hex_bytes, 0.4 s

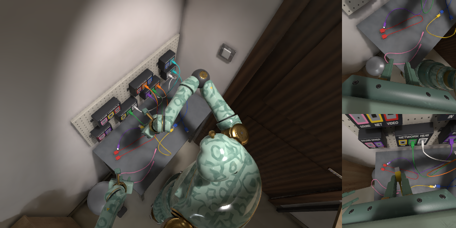R -34 985 413, -43 87 24, 47 -1 88, 14. L -120 1111 177, 6 87 49, 99 -1 -11, 30. Base. Camera 2103, 10 89 45, 99 -11 0

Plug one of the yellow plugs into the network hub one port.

94D8E0CBB7207F99B0FED800800800800800800BA2800800800
